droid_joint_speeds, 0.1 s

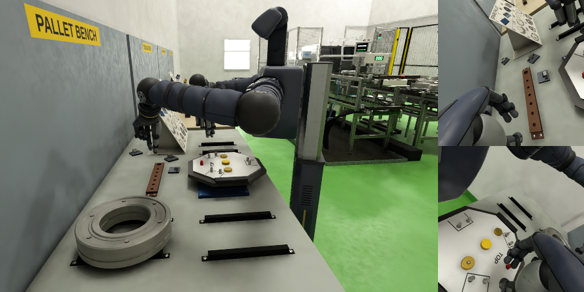R joints 81 11 -77 112 100 -67 -22, 296 123 172, -2 3 -100, -50 87 3, 22, tips 15 28 124, 24 65 125, 7 65 125, -10 40 66, -21 39 60. L joints 70 95 -65 116 113 -62 -32, 412 369 184, 0 0 -100, -64 77 0, 23, tips 15 -28 124, 24 -66 125, 7 -66 125, -10 -40 66, -21 -39 60. Torso joints 691. Base. Camera 12 1100 463, 23 -92 -32, -97 -24 0

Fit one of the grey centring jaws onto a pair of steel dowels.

[0.00, 0.00, 0.00, 0.01, 0.00, 0.00, 0.01, 0.77, 0.000, 0.000, 0.000, 0.000, 0.000, 0.000, 0.000, 0.000, 0.000, 0.000, 0.000, 0.000, 0.000, 0.000, 0.000, 0.11, -0.20, 0.21, 0.02, -0.10, -0.22, 0.35, 0.76, 0.000, 0.000, 0.000, 0.000, 0.000, 0.000, 0.000, 0.000, 0.000, 0.000, 0.000, 0.000, 0.000, 0.000, 0.000, 0.000, 0.000, 0.000, 0.00]
